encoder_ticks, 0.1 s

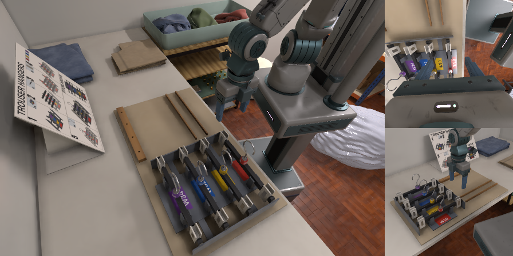R joints -76 16 -50 126 18 45 88, 377 204 204, -1 1 -100, -96 -29 1, 79. Torso joints 521. Base. Camera 602 630 647, -16 -64 -75, -98 20 4
1178,2234,1481,3478,2257,2564,3047,79,521,0,0,2048

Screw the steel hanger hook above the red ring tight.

1177,2232,1478,3475,2251,2569,3051,79,521,0,0,2048
